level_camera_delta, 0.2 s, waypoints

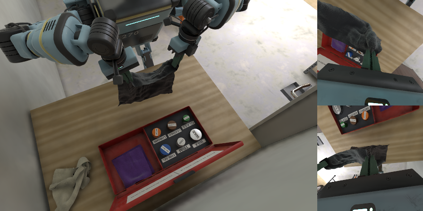R -83 531 372, 20 98 8, -89 21 -41, 2. L 92 534 456, -19 98 -9, 73 20 65, 3. Base. Camera 1690, 4 89 45, 100 -5 0

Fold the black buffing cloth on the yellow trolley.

R500500500500500500499 L500500500500500500497 B500500500
